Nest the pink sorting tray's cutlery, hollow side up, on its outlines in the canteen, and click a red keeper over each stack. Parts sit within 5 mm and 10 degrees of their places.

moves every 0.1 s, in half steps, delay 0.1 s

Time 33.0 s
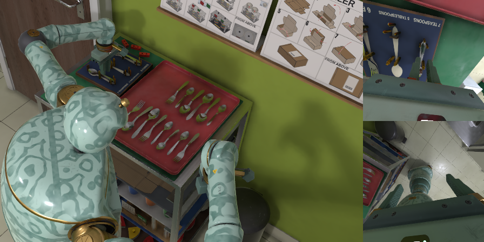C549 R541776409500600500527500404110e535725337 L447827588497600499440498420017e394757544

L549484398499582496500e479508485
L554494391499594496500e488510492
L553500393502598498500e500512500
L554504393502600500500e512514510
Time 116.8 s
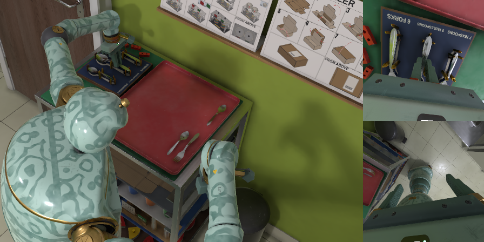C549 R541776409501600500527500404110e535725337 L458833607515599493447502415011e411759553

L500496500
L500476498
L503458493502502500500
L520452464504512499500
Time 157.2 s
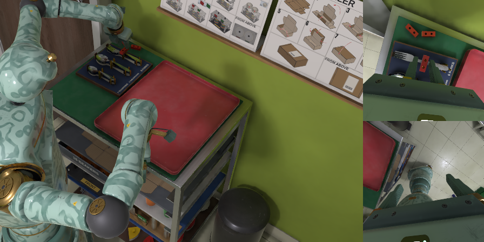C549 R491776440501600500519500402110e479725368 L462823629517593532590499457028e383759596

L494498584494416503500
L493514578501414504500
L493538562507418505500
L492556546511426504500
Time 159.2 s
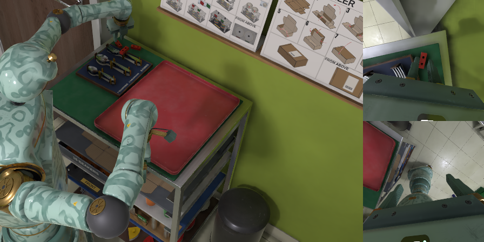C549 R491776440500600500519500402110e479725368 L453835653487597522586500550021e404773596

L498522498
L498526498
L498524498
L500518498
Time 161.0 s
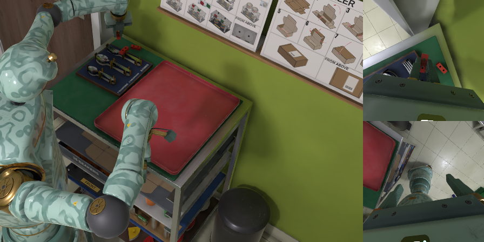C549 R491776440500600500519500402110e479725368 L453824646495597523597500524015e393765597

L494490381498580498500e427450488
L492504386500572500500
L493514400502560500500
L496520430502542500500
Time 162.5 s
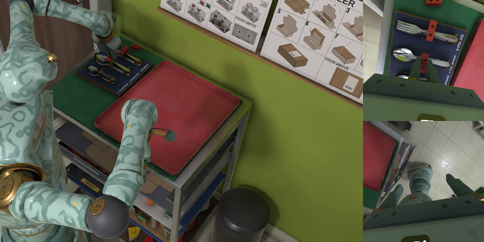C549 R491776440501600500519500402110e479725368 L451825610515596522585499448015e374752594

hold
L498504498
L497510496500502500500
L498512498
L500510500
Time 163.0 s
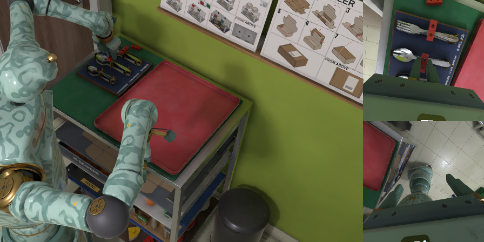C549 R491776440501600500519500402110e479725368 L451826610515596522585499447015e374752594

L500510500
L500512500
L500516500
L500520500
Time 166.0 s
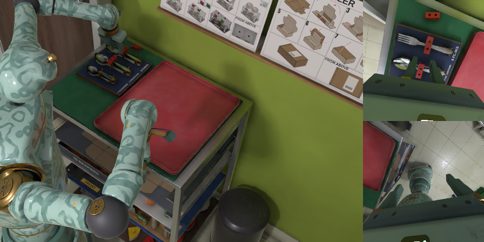C549 R491776440501600500519500402110e479725368 L457822620513597522588499452047e380756596

L557508594502480502500
L552524586502480500500
L540548568502484500500
L526558546504488501500
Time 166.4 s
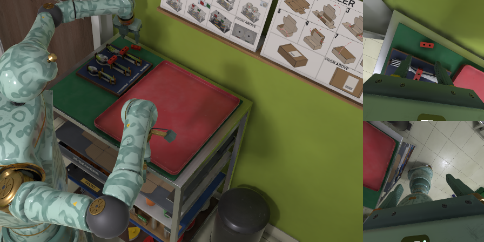C549 R491776440501600500519500402110e479725368 L470824640509597523594499466058e399769597

L514550524504492501500
L504534510504496499500
L498516502
hold
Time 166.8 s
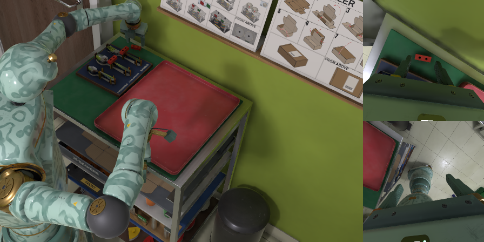C549 R491776440501600500519500402110e479725368 L474835647507597524596500472058e409775595

hold
hold
L503508504500498500500
L503518508
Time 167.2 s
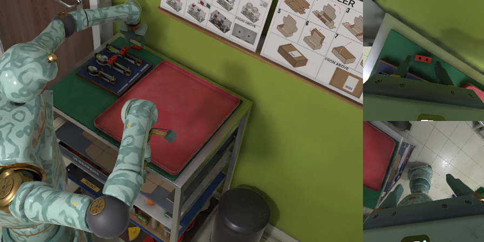C549 R491776440501600500519500402110e479725368 L474835647507597525596500472058e409776595

L501524506500498500500
L500524500
L500518500
L500510500
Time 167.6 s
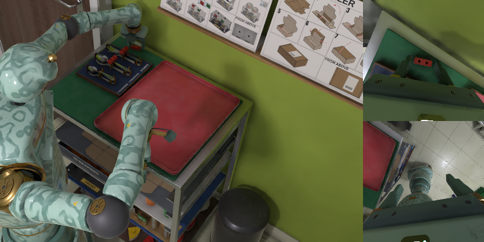C549 R491776440500600500519500402110e479725368 L474840648507597525596500473058e411778594

L500504498
L500502498500500500477
L498500500
hold
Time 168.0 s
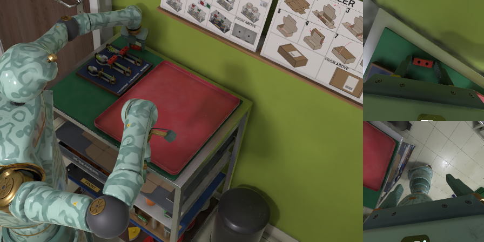C549 R491776440501600500519500402110e479725368 L474842648507597525596500473057e412779594

hold
L500496500
L500478500
L499456496500504500500
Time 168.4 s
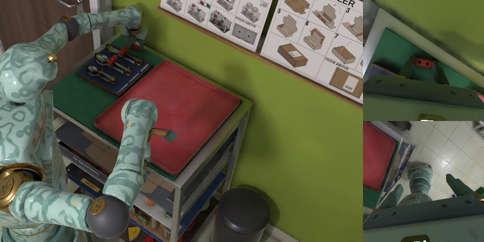C549 R491776440500600500519500402110e479725368 L474841648507597525596500473045e412778594

L494432489496522503500
L486418476493544505500
L469424451491564508500
L455442427489580508500
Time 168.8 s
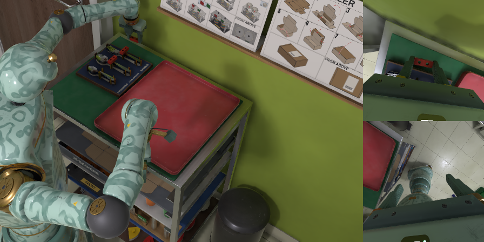C549 R491776440500600500519500402110e479725368 L472826644510597521587502452045e406773596

L446468414489588506500
L444488410490590502500
L445498408492590499500e419440492
L445498408491590497500e426446484
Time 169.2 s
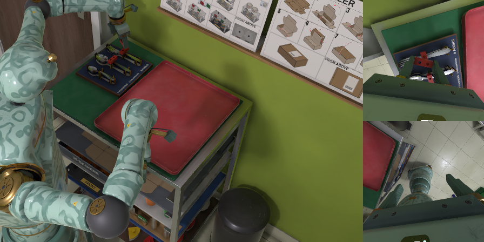C549 R491776440500600500519500402110e479725368 L460821625516598508539501408045e387760597

L443498406493590493500e429452480
L441500405494588491500e431458475
L441506407496578490500e432468473
L447512416498564490500
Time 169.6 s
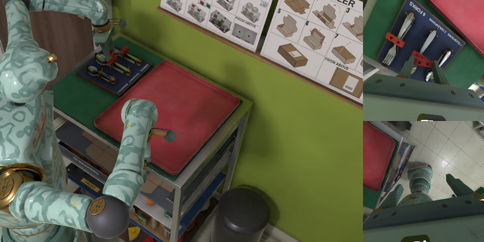C549 R491776440500600500519500402110e479726368 L448821604521597493474498403045e371750592

L463518441499544492500
L478522465499526494500
L489516486500512498500
hold
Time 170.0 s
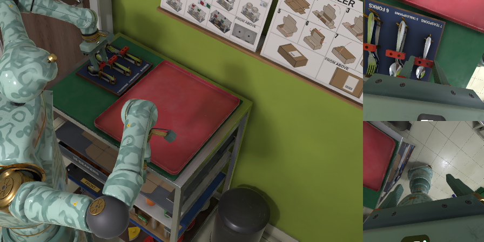C549 R491776440500600500519500402110e479725368 L441825593523596486448500415045e362746588

hold
hold
L498502498
L498508498
L498510500
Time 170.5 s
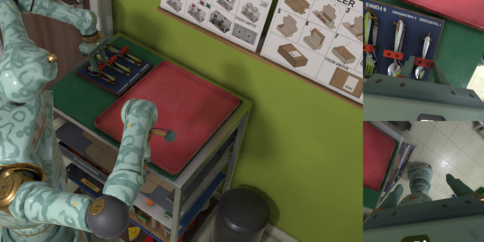C549 R491776440501600500519500402110e479725368 L441826593523596486447500415045e362746588

L498510500498502500500
L498512500
L500512500500500500500
L500516498
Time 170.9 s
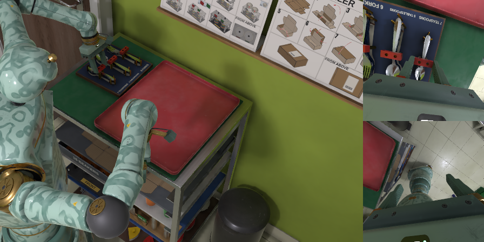C549 R491776440501600500519500402110e479725368 L441828593523596485447499415045e363747589

L500520498
L500522498
L500528498
L500528498
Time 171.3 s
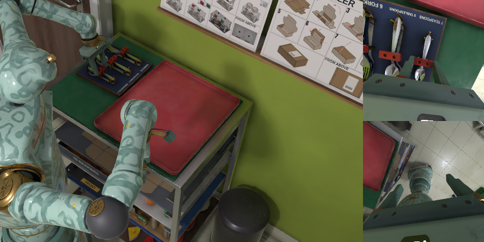C549 R491776439501600500519500402110e479725368 L441830593524596486447501415045e363747589

L500526498
L498514498
L498502500
L498496500
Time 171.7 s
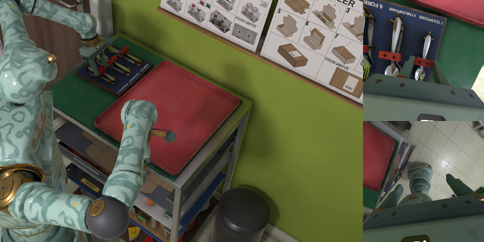C549 R491776439500600500519500402110e479726368 L441830593524596486447501415045e363747589

L496492501
hold
hold
hold
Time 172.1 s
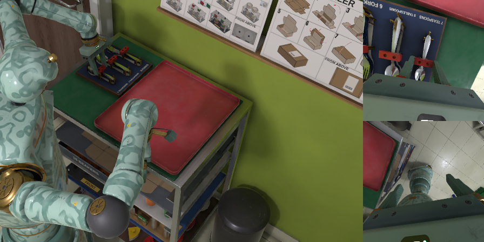C549 R491776440501600500519500402110e479725368 L441829593523596485447500415045e363747589

L498498498500500500500
hold
hold
hold
L500496500500500500511
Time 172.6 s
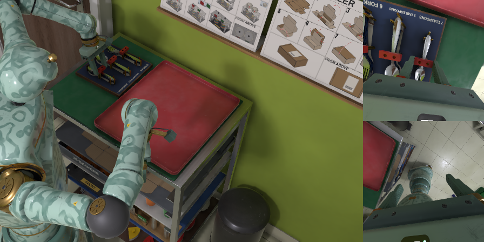C549 R491776440501600500519500402110e479725368 L441830593524596486447501415045e363747589

hold
hold
L498500498
L498490498498500502500
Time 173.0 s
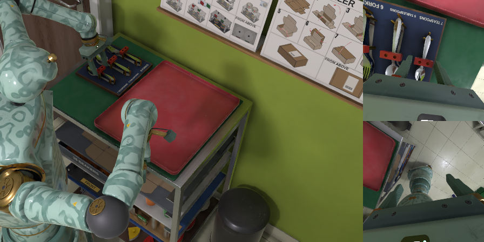C549 R491776440501600500519500402110e479725368 L441829593524596486447501415056e363747589

L498466500
L488440500
L462418494
L434408491500500500540e432460447
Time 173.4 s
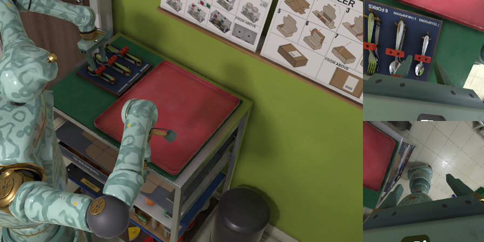C549 R491776440500600500519500402110e479725368 L439820593523596485447500415056e361745587

L407414490500500500540e416460427
L390428489500500500540e412464412
L386440487498500500515e418472405
L396454488e432488414
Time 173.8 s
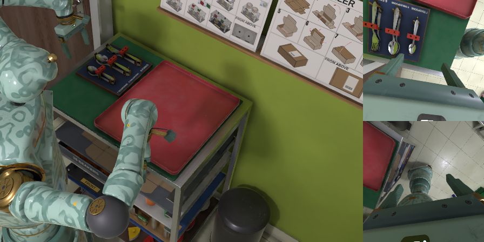C549 R491776440500600500519500402110e479725368 L418802591523596486447501415108e343736571

L423468491e451510438
L450482494e468522465
L477494498e485516486
hold
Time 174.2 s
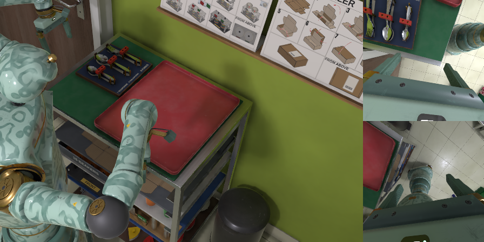C549 R491776440501600500519500402110e479726368 L403796589524596486447500415110e331737557

hold
hold
hold
hold
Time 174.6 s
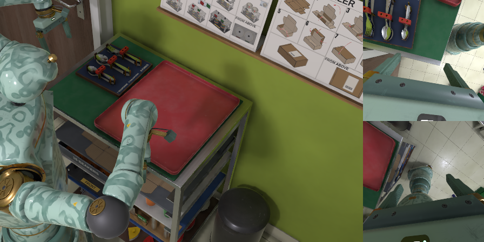C549 R491776440501600500519500402110e479726368 L403796589523596485447500415110e331737557

hold
hold
hold
hold
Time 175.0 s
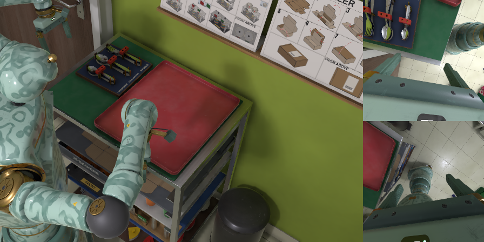C549 R491776440501600500519500402110e479726368 L403796589523596485447500415110e331737557

hold
hold
hold
hold
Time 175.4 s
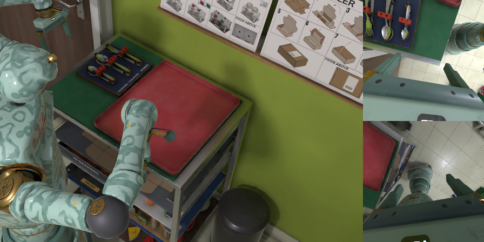C549 R491776440501600500519500402110e479726368 L403796589523596485447500415110e331737557

done
